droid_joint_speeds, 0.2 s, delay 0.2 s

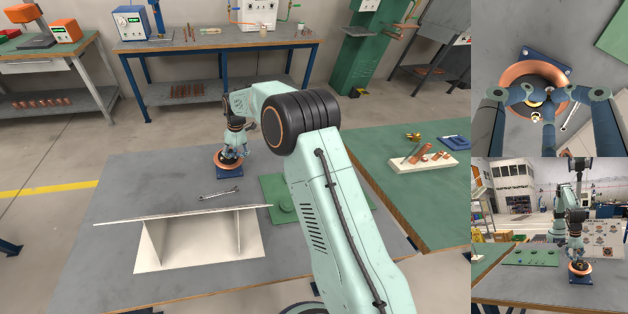R joints -8 45 70 -1 59 -165, 610 90 958, 1 0 -100, -100 10 -1, 8, tips 0 -13 132, 10 5 131, -10 5 131. Torso joints 299. Base. Camera 49 195 1552, 67 -13 -73, -18 -98 0

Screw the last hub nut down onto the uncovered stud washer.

[-0.01, 0.01, -0.02, 0.00, 0.01, 0.01, 1.00, 0.000, 0.000, 0.000, 0.000, 0.000, 0.000, 0.000, 0.000, 0.000, 0.000, 0.000, 0.000, 0.00]
